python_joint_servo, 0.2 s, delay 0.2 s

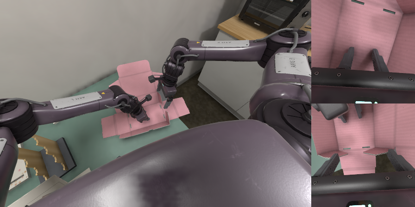R joints 77 61 -96 108 -66 -2 53, 427 -222 935, 1 22 -98, 99 -15 -2, 110. L joints 76 5 -115 81 -42 -6 75, 412 -111 837, 1 -35 -94, -100 -2 0, 40. Torso joints 820. Base. Head -26 60. Camera 111 -30 1514, 45 -22 -87, -43 -90 0
right.servo_j([1.351, 1.069, -1.669, 1.883, -1.159, -0.038, 0.927])
right.gripper.move(0.110)
left.servo_j([1.318, 0.094, -2.003, 1.414, -0.734, -0.097, 1.305])
left.gripper.move(0.040)
torso.move(0.820)
base.move(0.000, 0.000, 0.000)
head.move(-0.450, 1.050)

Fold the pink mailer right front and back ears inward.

right.servo_j([1.354, 0.954, -1.690, 1.724, -1.237, 0.012, 0.889])
left.servo_j([1.301, 0.084, -2.014, 1.394, -0.722, -0.102, 1.297])
torso.move(0.819)
